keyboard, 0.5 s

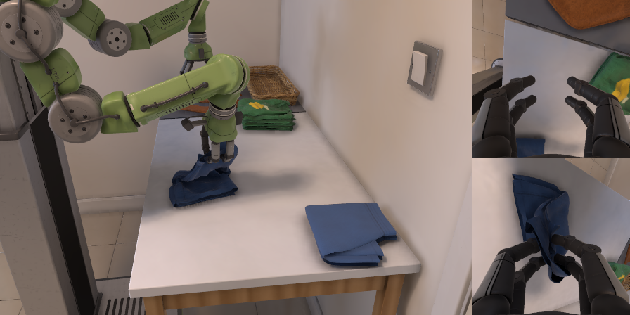R -59 448 899, -15 92 37, -34 -40 85, 2, tips 18 -11 143, 18 7 143, -18 11 144, -18 -8 143. L -131 401 1345, 0 100 0, 94 0 34, 50, tips 19 33 147, 18 -33 147, -18 -33 147, -18 33 147. Base. Camera 1336, -1 45 89, 100 1 0

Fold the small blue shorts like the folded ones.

R> d10 f21 s25 i5 j2 x2
